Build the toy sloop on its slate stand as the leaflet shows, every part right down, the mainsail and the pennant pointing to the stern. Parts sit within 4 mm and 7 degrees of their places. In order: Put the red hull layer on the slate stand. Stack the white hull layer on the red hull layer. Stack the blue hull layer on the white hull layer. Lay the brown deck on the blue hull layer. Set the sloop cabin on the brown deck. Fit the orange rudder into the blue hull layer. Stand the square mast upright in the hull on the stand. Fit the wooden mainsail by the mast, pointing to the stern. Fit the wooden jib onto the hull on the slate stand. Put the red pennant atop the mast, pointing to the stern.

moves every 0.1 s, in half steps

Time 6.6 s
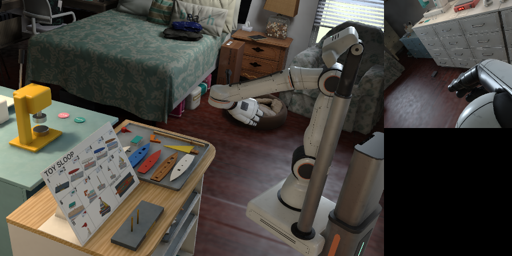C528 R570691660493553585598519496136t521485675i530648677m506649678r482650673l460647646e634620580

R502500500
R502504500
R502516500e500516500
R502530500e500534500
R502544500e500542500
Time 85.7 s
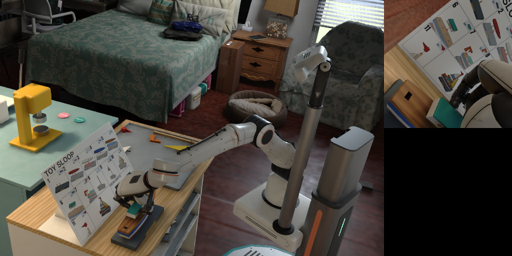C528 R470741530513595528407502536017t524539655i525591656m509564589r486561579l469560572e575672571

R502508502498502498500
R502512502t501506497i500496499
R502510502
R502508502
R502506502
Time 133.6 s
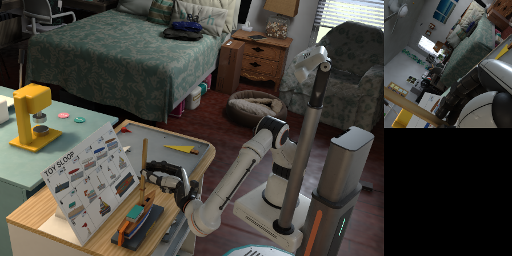C528 R478706543405496531531503595008t521551677i534579678m509580678r485561579l469559572e587669565

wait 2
R502502502
R502508502498498500500
R502510502
R502508502
R501508504
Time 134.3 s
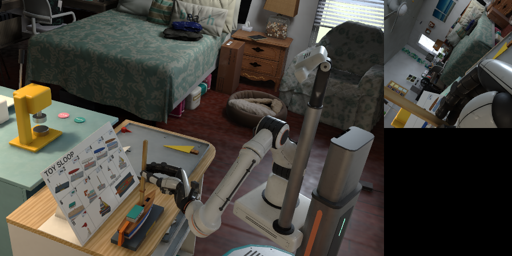C528 R478707543405496530530504595008t521551677i534579678m509580678r485561579l469559572e587669565

R501510504
hold
hold
Rt502506498i500497499
R502498502i500498500
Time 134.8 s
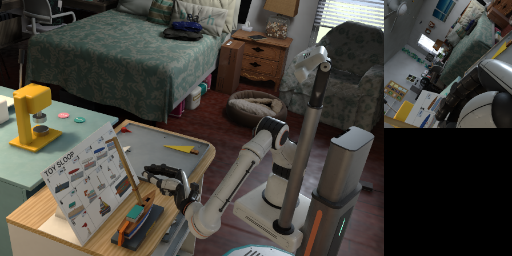C528 R478709543405496530530504595000t521560674i533575676m509575676r485561579l469559572e587669565

Rt500497502i501500502m500499502r500496515l501496512
Ri500499501
Rt500499502i500498501m500498502
Rt500500501i500500501m500501500r500500503
Rt501503499i500498499m500498499r500500499l501500500
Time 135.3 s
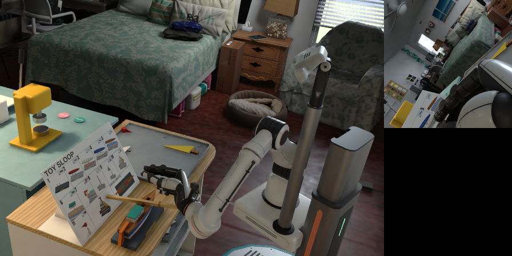C528 R478709543405496530530504595000t521557677i534574679m509574678r486557594l469555584e587669565

Rt501508497i499495498m500495498r500500496l501501497
Rt501511497i499494498m499493498r500500496l501501496
Rt501506498i499497499m500496499r500500496l501501496
Rt500502500i500499500m500499500r500500496l501501496
Rr500501496
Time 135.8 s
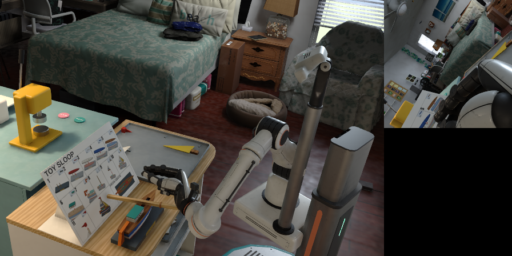C528 R478709543405496531530504595000t521559676i533572678m509572678r486557589l470556580e587669565

Rr500501497l500501497
Rr500502498l500500499
Rr500501500l500500501
Rr500500502l500499502
Rl501499503
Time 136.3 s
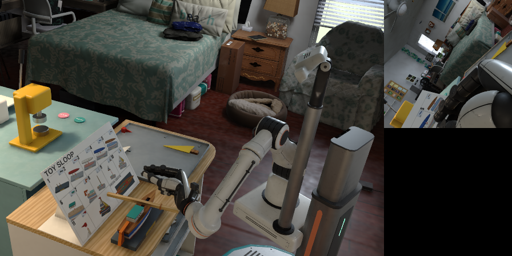C528 R478709543405496530530504595000t521558677i534573678m509573678r486558586l469557578e587669565

Rr500500502
Rr500500501
hold
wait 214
R501498504502502492500m500499499
R501500506503504484500t500499500i500502500m500502500r500500501l500500501
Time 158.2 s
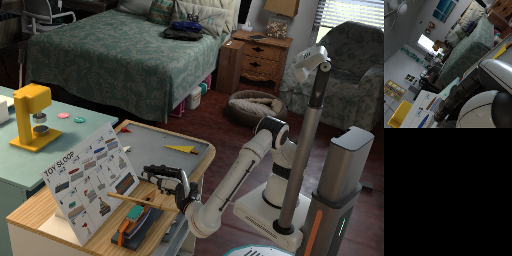C528 R478709543405498531531503595000t521558677i534573678m509573678r486558588l470556580e587669565

R500500508505504476500t500493500i502512502m500509500r500500503l500500502
R500502512506506471500t500488500i500508499m500514500l500500502
R500500512507506467500t500488500i499511499r500500503l500500503
R500500512505506464500t500493500r500500503
R502502513505504464500r500499502
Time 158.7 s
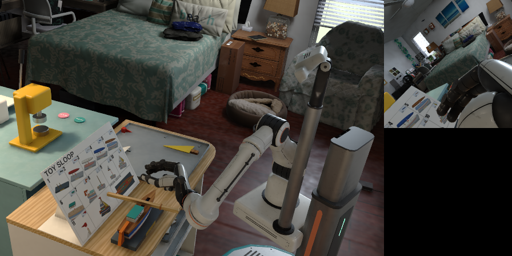C528 R478711546410523536535488593019t521546677i533586678m509587678r486558593l469556584e587667567

R500502512505502464500l501499501
R500504510505502462500
R502504511505502462500
R502504511503502464500
R502504511501500464500
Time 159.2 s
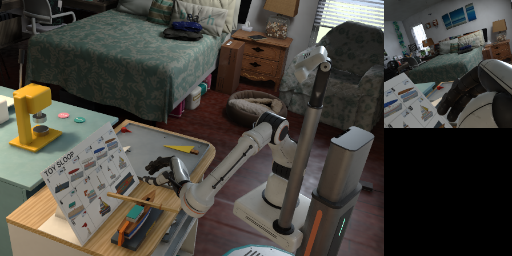C528 R479714549424551540529472591021t521545677i533587678m509587678r486557594l470555584e587666569

R502506511501498464500
R502504511501498464500
R502504509501498465500
R502506509499496463500
R504508509499494463500
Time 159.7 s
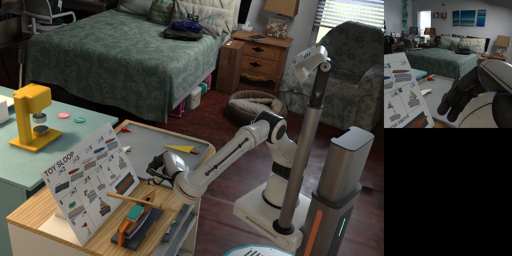C528 R481718551448576539514463592021t521545677i533587678m509587678r486557594l470555584e585666570

R505506507497494465500
R505506505497492465500
R503506507497492465500
R503506507494492466500
R505506505494490466500
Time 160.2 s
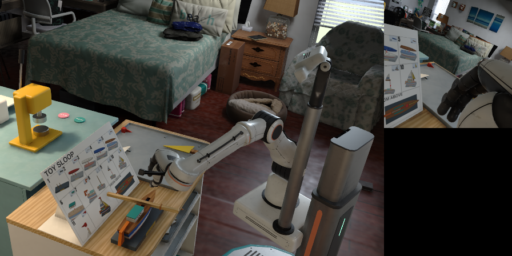C528 R483721552474590533494464593021t521545677i533587678m509587678r486557594l470555584e582667572

R505506505492488466500
R506506503492488466500
R504504503492486466500
R504506503490486467500
R506506503490486469500
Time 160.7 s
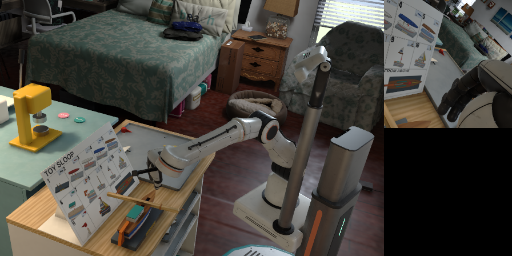C528 R485723552499597526475474593021t521545677i533587678m509587678r486557594l470555584e579669573

R506506501490484469500
R504504501488482469500
R504504501487482471500
R504504501485482471500
R502504498485482473500
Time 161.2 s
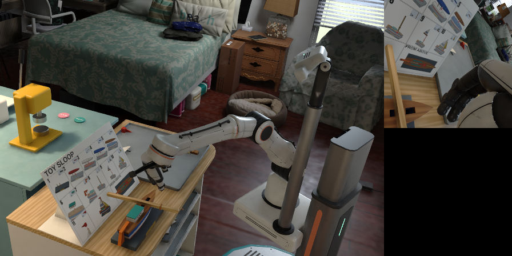C528 R488725551524595518455495589021t521545677i533587678m509587678r486557594l470555584e575670575

R502504500485480475500
R504504501485478475500
R502502498484478477500
R500502498484478477500
R502502498482478478500
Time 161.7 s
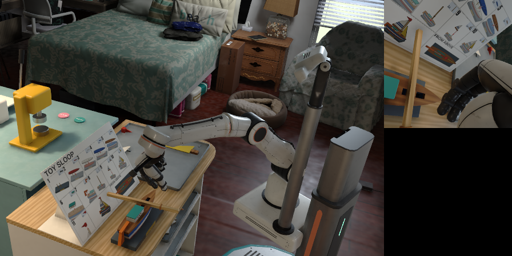C528 R489726550546588512438522575021t521545677i533587678m509587678r486557594l470555584e570673577

R502502498481476480500
R500500498481476482500
R498500498481476482500
R498502500479474484500
R498502498478474486500
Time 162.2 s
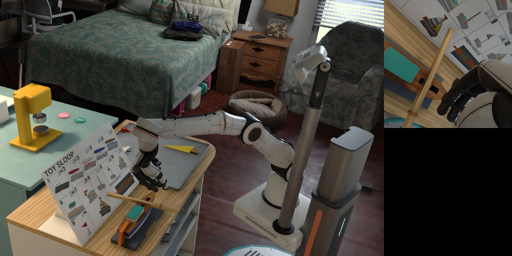C528 R490726549558581510429544555021t521545677i533587678m509587678r486557594l470555584e567675580

R498500498480474486500
R496500497480474488500
R496500497478472489500
R496500499477472491500
R494500499477472493500
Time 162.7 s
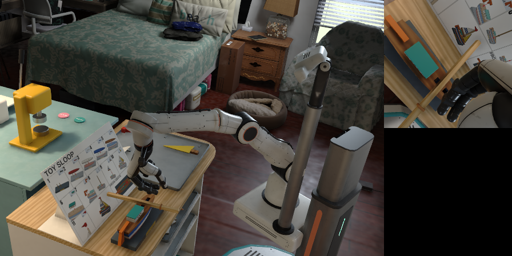C528 R489727548565575513425562521021t521545677i533587678m509587678r486557594l470555584e564676583

R494500499479472494500
R492500500478472496500
R492500498476472497500
R492500500478472500500
R490500500477472502500
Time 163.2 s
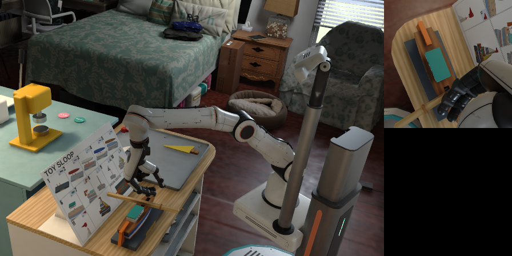C528 R486728548564575516426566487021t521545677i533587678m509587678r486557594l470555584e562676586

R490500500477470502500
R489500502479470504500
R487500502478472506500
R487500502478472508500
R485500503478472510500
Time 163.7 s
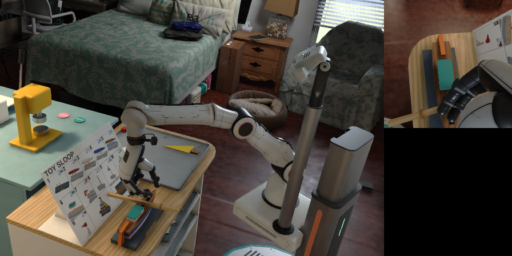C528 R482729548556581519433558453021t521545677i533587678m509587678r486557594l470555584e562675590

R485500501478472510500
R485500501479472512500
R485502503481474515500
R485500503481474515500
R483500505480472517500
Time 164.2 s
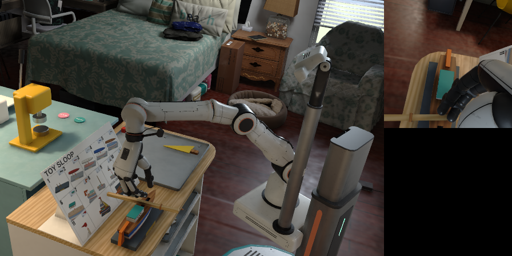C528 R476730548541589517444540427021t521545677i533587678m509587678r486557594l470555584e563673594

R483502505480474519500
R483502505482474521500
R480502506484476521500
R478502506484476521500
R478502506483476523500
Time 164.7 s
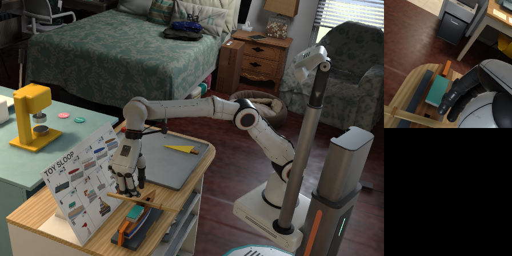C528 R469731549520597510460517410021t521545677i533587678m509587678r486557594l470555584e565670598

R480500506485476526500
R480502506487478526500
R481506504488480522500
R487516506491486515500
R495526505495494507500
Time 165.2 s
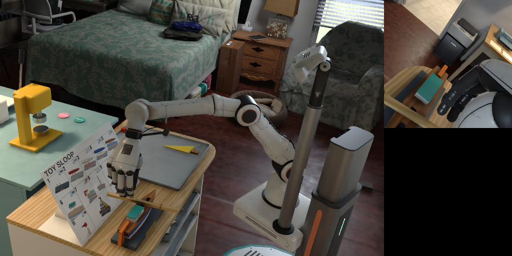C528 R462734549501600501475502403021t521545677i533587678m509587678r486557594l470555584e567667602

R502520500
hold
hold
R502498500
R502502500
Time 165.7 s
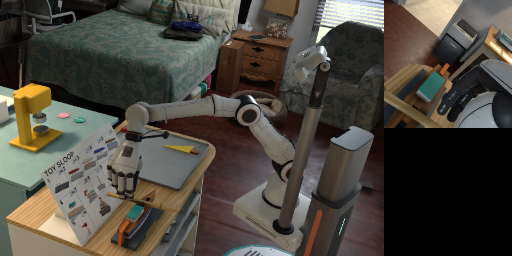C528 R462736549500600501475501403021t521545677i533587678m509587678r486557594l470555584e567667602

R502516500
R504530501
R504532501
R502522500
R502510500
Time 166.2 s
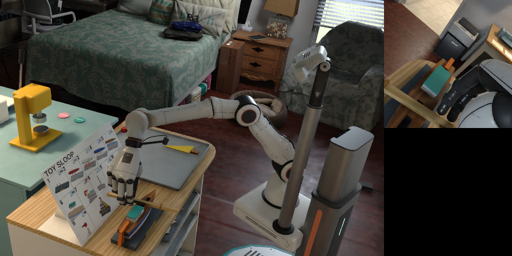C528 R462743549501600501475501403021t521545677i533587678m509587678r486557594l470555584e567667602

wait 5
R504496499
hold
hold
hold
Rt500503500i500499500m500497500
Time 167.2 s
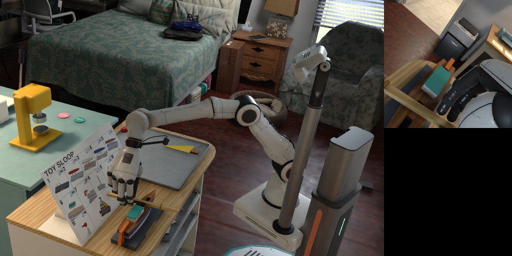C528 R463743549500600501475501403021t521545677i533587678m509587678r486557594l470555584e567667602

Rt500505500i500496500m500495500
Rt500505500m500495500
Rt500505500i500496500m500495500
Rt500504500i500496500m500495500
Rt500499500m500499500
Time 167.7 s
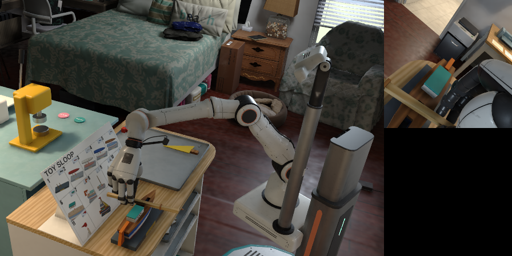C528 R463743549500600501475501403010t521551677i533582678m509581679r486557594l470555584e567667602

Rt500501499i500501500m500498499
Rt500508498i500499499m500496498r500500499l500501499
Rt501514496i499496498m499494497r500500496l500501497
Rt501517495i499493498m499492497l501501496
Rt501515495r500500496l501501496
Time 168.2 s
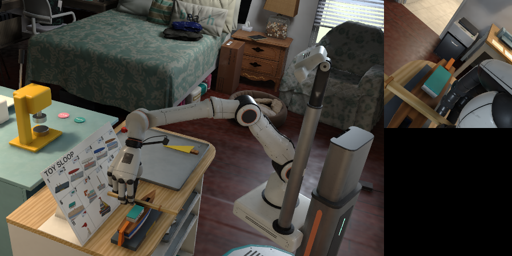C528 R463743549500600501475501403007t522552676i533582677m509580678r486557590l470556582e567667602

R502494500r500500496l501501496
R502488498r500500496
R502480498r500501496l500501497
R502474498r500501496l500501497
R504472501
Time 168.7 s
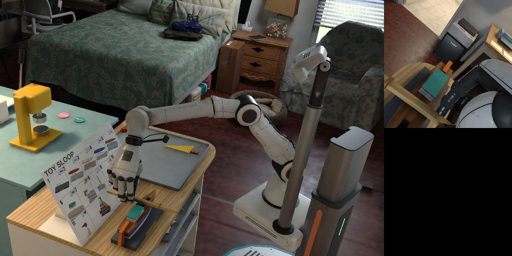C528 R462740549500600501475501403007t522553676i534582678m509580678r486557585l470558577e567667602

R504476501r499501496l500501497
R502484500
hold
R502498500r500502498l500501499
hold
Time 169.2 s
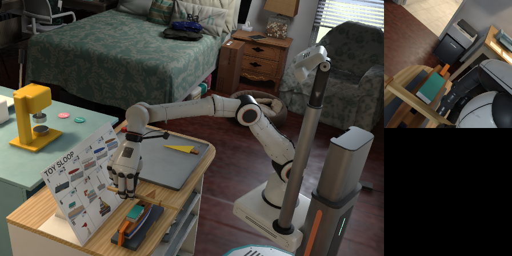C528 R463736549500600501475501403007t522553676i534582678m509580678r486559580l469560573e567667602

R502496500500502498500
R502494500499506494500
R502490500496510489500
R500486502493516482500
R500482502492522476500
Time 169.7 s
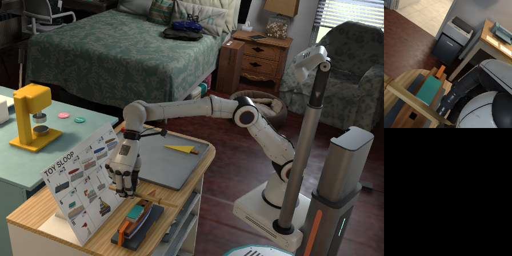C528 R463734549509600498467501405007t522553676i534582678m509580678r486560580l469560573e565669602

R500480502493524474500
R500480502491524474500
R502480502491524474500
R502482502493524472500
R502482502493524472500t500513496m500492496r499501499
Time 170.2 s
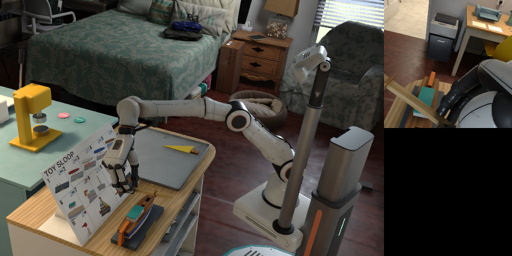C528 R464729548534593485445506416007t522553676i534582678m509580678r486560580l469560573e559675603

R500482502493524472500
R502482502493524472500
R504484503493524472500
R504484503494522470500
R502484502494522470500
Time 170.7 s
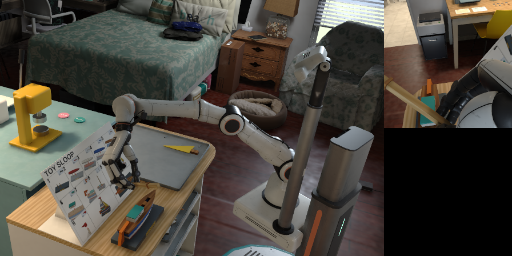C528 R464724548553579469431519430007t522552676i534581678m510580678r485561579l469560573e554681605

R501486504496522471500
R504486503496522471500
R506486503496522471500
R506486503496522471500
R506484503496522471500
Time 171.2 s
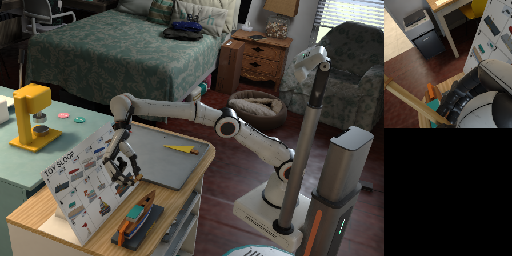C528 R465719548564561454425537444007t522552676i534581678m510580678r485561579l469560573e551685607

R506486503498522469500
R506488503498520469500
R506488501496520469500
R506488501496520469500
R507488504498520471500
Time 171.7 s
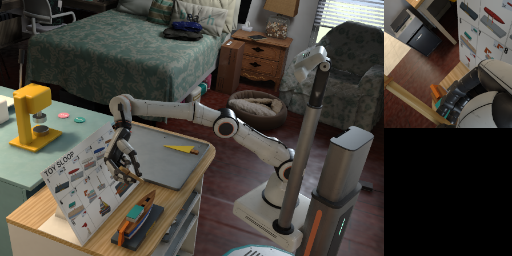C528 R466715548569539439430557458007t522552676i534581678m510580678r485561579l469560573e549687609

R507488504498520469500
R510486502498520469500
R508490502500518467500
R510488502500518467500
R508490502500518469500
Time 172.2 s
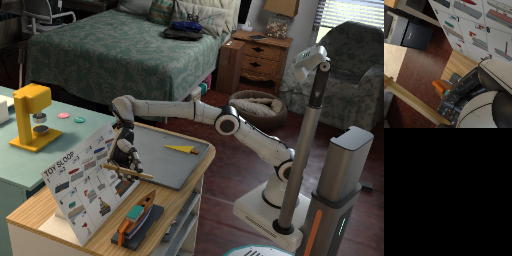C528 R467711548564518425443577470007t522552676i534581678m510580678r485561579l469560573e551684611

R510486502498518469500
R510488502498518467500
R510490502500516467500
R510488502500516467500
R510490500500516467500
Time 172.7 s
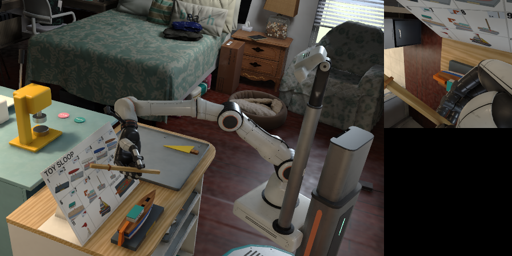C528 R468708547553499415465591477007t522552676i534581678m510580678r485561579l469560573e554680612

R512488500500516467500
R512488500500514467500
R512490502501514465500
R510490500503514466500
R510488500502512468500i498493497m499493497r500501500
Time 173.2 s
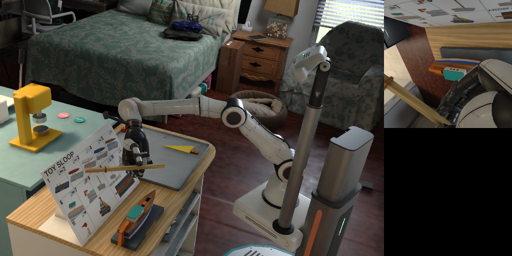C528 R470705547536485408493598481007t522552676i534581678m510580678r485561579l469560573e557676613

R512488500500512467500
R512488500501512465500
R512488500503512466500
R510490500503512466500
R510488500501512465500
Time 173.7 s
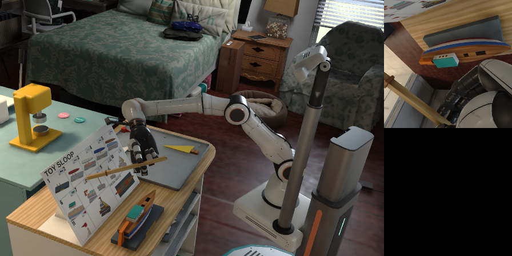C528 R471702547520478404520596482007t521552676i533581677m509580678r486561579l469560573e560673614

R512488500501510465500
R512488500503510466500
R511488498503510466500
R511488498501508465500
R511488498501508464500
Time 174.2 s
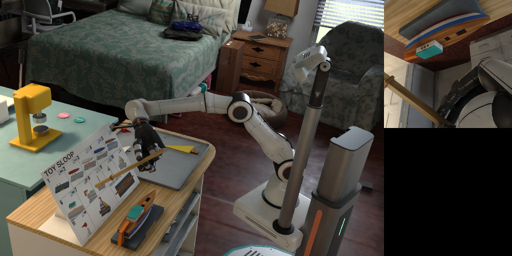C528 R472699547499476403552583479007t521552676i533581677m509580678r486561579l469560573e563670614

R512488500503508464500
R513488498503508466500
R511488498503506466500
R511488498501506465500
R510488500501506464500
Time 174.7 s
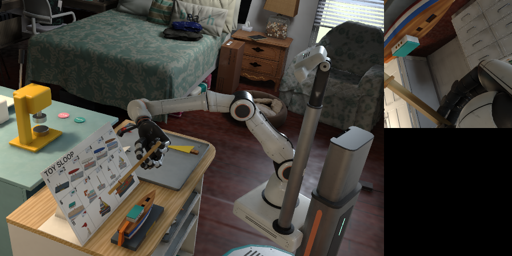C528 R474696546483482403576561476007t521552676i533581677m509580678r486561579l469560573e565668614

R510488500503506464500
R509486498503504464500
R509486498501504464500
R509488498501504464500
R508488500503504464500
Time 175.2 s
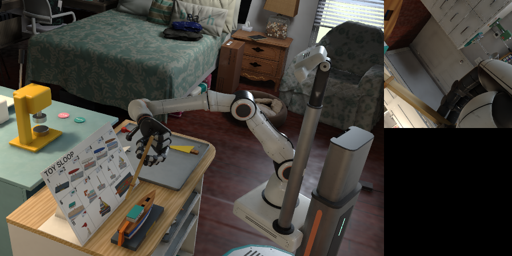C528 R475694546474493404591531473007t521552676i533581677m509580678r486561579l469560573e565668614

R508490500503504466500
R508490500501504465500
R508496500500502469500
R506512499500500480500
R504526499500500490500
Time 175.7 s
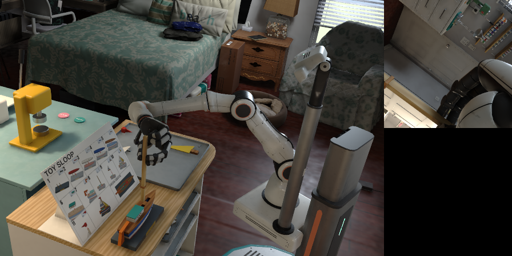C528 R476696546471502404595506471007t521552676i533581677m509580678r486561579l469560573e565668614

R502518498
R502504500
hold
hold
R504504501498502502500
R506508503496504501500
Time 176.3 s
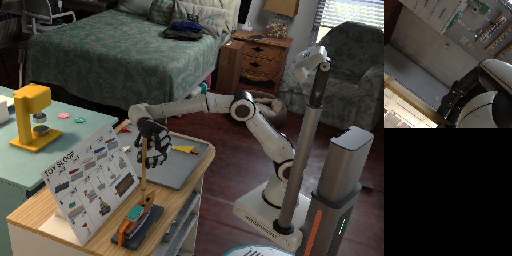C528 R476698546470501405595506470007t521552676i533581677m509580678r486561579l469560573e565668614

R506512503
R504510503
R504510501
R504508501
R504504499
